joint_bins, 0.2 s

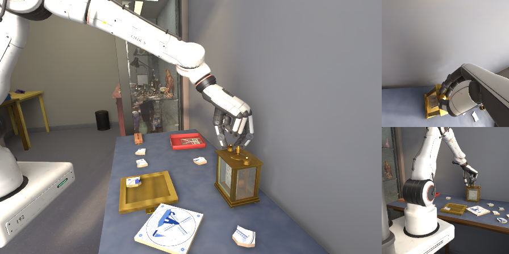R joints -19 25 91 -47 46 48, 732 159 157, -1 0 -100, 94 -33 -1, 16, tips 21 47 177, 34 84 179, 8 84 178, -14 61 79, -31 60 72. Torso joints 508. Base. Camera 627 -439 398, -4 95 -30, 100 4 -1

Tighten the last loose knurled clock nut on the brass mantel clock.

136 123 135 164 101 77 37 128 126 128 128 130 128 128 130 128 128 128 128 128 128 128 128 128 128 128
